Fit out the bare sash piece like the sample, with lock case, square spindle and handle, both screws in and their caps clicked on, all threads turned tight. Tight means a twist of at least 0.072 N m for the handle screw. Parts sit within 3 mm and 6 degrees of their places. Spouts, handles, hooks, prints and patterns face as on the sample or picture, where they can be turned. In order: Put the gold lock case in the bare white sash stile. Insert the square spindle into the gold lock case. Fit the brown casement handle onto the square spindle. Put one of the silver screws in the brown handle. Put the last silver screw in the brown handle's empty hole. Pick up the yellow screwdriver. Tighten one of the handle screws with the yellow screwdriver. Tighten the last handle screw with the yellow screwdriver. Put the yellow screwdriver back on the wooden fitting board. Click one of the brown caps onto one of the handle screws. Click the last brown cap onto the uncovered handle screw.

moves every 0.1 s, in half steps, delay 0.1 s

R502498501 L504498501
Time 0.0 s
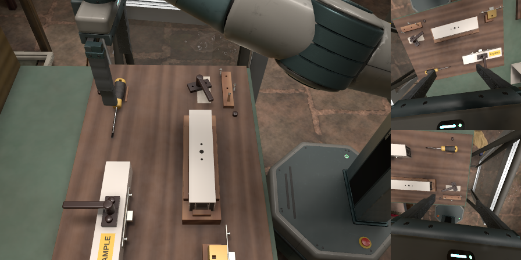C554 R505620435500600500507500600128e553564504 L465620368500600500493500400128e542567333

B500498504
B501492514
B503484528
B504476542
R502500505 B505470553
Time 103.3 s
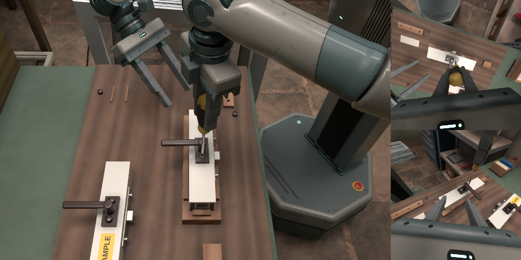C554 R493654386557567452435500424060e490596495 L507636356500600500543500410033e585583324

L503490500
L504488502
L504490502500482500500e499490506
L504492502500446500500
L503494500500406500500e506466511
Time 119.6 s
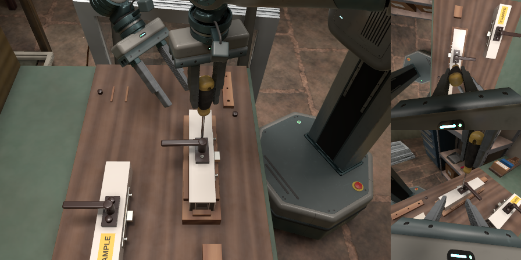C554 R493654386557567452435500424060e490596495 L507636366500600500405500469033e588552343

hold
L503502500
hold
L503502500502512499500
L503504500500544500500
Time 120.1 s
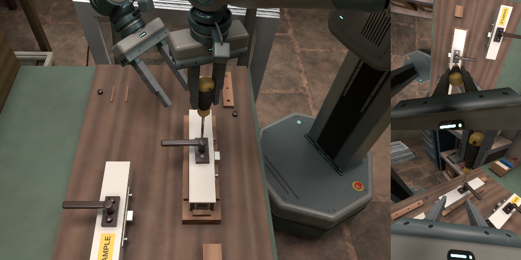C554 R493654386557567452435500424060e490596495 L507636366500600500405500469033e588553343

L503504500500582500500
L503504500500620500500
L503504500502644499500
L503504500502656499500e488550469
L504504499502660499500
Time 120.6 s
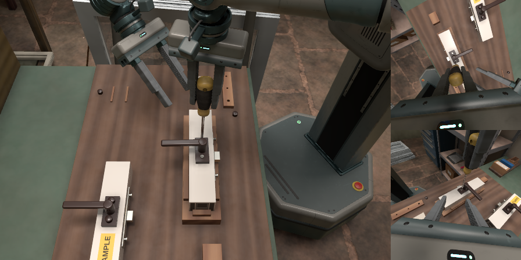C554 R493654386557567452435500424060e490596495 L507636367500600499406500534033e587557339

L504504499502662499500
L504504499502662499500
L504504499502662499500e488546476
L504504499502662499500
L504504499502660499500
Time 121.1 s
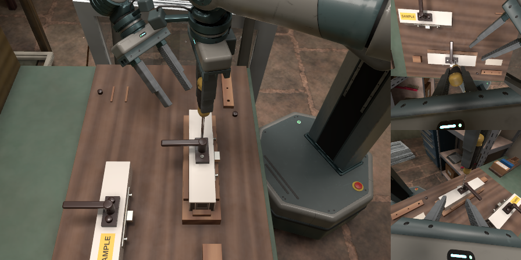C554 R493654386557567452435500424060e490596495 L507636367500600499489501599033e586566333

L504504499502658499500
L504504499502656499500
L504504499502656499500e488538489
L504504499502656499500
L503504500500656500500
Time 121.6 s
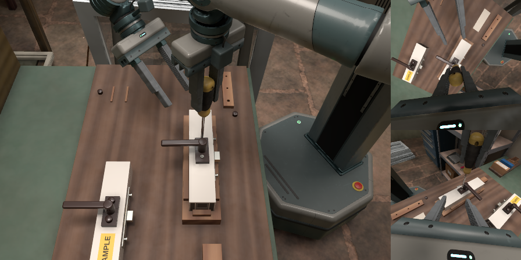C554 R493654386557567452435500424060e490596495 L507636366500600500583500556033e584573330

L503504500500656500500
L503502500500656500500
L503502500502654499500e489532496
L503502500502654499500
L503502500500648500500
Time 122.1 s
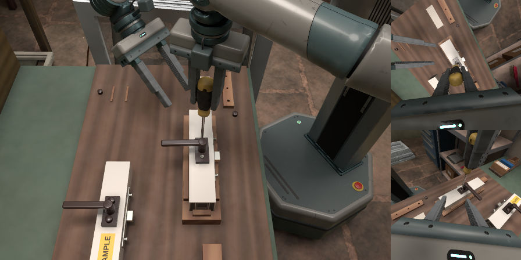C554 R493654386557567452435500424060e490596495 L507636366500600500589500455033e583579328

L503502500500640500500
L503496500500606500500
L503488500
L503486500502502499500
L503486500500446500500e499484508
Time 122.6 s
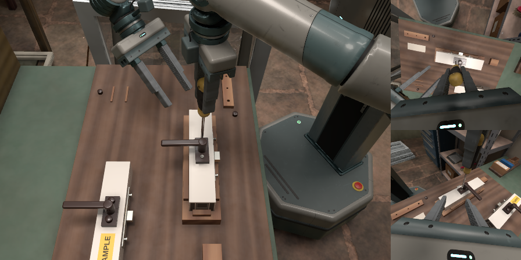C554 R493654386557567452435500424060e490596495 L507636366500600500534500406033e582583327

L504492502500402500500e506458513
L504496502500372500500e510450515
L503496500500358500500
L503496500500350500500
L503496500500348500500
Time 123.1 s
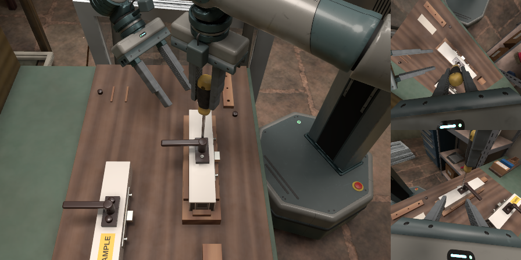C554 R493654386557567452435500424060e490596496 L507635366500600500588500453033e584576329

L503498500500348500500e504470515
L503498500500350500500
L503496500500356500500e502480512
L501496502500358503500
L503496500498356501500
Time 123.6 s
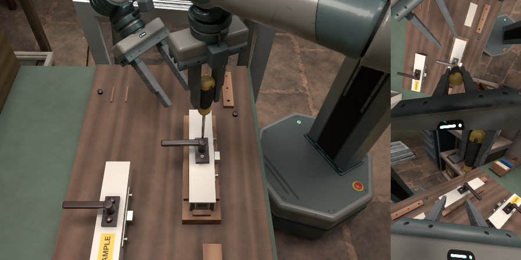C554 R493654386557567452435500424060e490596495 L507635366501600500585499552033e585569331

L503498500498348501500
L503498500500344500500
L501496502500340500500e502466524
L501496502501340502500
L501496502500340500500
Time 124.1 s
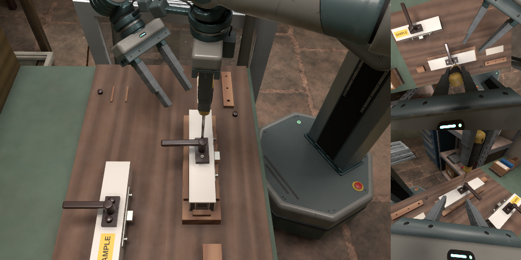C554 R493654386557567452435500424060e490596495 L507635366500600500496500600033e586564334

L503498500500340500500
L502498499500338500500e500460536
L502498499498338501500
L504496499498340501500
L504496499500350500500
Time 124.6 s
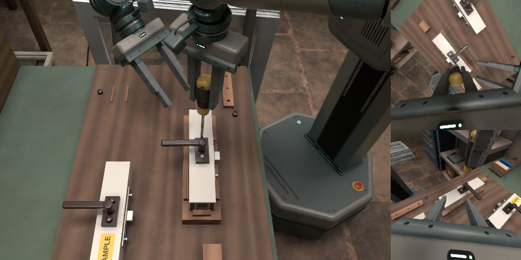C554 R493654386557567452435500424060e490596495 L507635366500600500408500540033e588555340

L504498499500368500500e495488519
L502506499500410500500e491510502
L502512499500450500500
L503512500
L504506499
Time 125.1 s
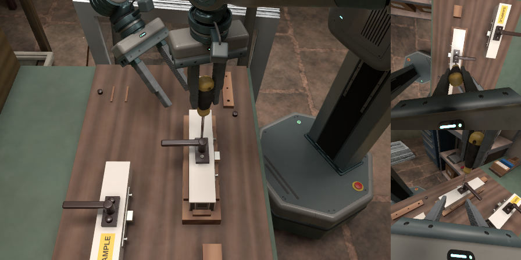C554 R493654386557567452435500424060e490596495 L507636366500600500405500470033e588552343

hold
L503504500
hold
hold
L503504500500538500500
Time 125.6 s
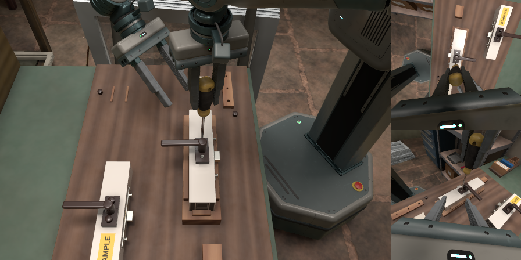C554 R493654386557567452435500424060e490596495 L507636366500600500405500468033e588552343

L503504500500576500500
L503504500500618500500
L503504500502640499500
L503504500502654499500
L503504500502660499500
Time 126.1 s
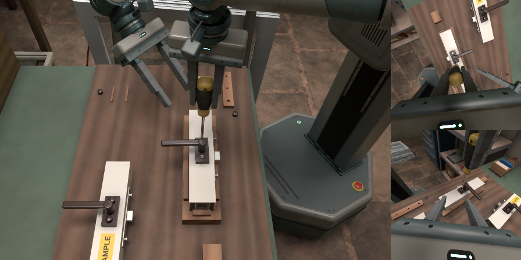C554 R493654386557567452435500424060e490596495 L507636367500600499404500529033e587556339

L504504499503664500500
L504504499503664500500
L504504499503664500500e490548475
L504504499502662499500
L503504500502660499500
